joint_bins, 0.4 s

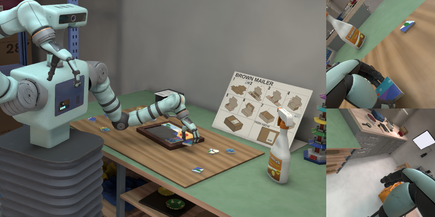R joints 28 134 3 96 155 -90 42, 364 -393 535, 0 0 -100, 100 0 0, 81, tips 13 -10 103, 18 89 104, 3 90 105. L joints 10 25 30 102 71 -105 7, 430 454 58, 0 0 -100, -99 16 0, 35, tips 13 -16 104, 18 -64 105, 3 -63 105. Torso joints 315. Base. Camera 1137 -1366 874, -40 86 -32, 90 44 5

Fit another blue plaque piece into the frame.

128 128 128 128 128 128 128 255 128 128 128 128 128 128 128 128 128 124 147 133 112 185 108 81 65 128 128 128 128 128 128 128 128 128 129 128 128 128
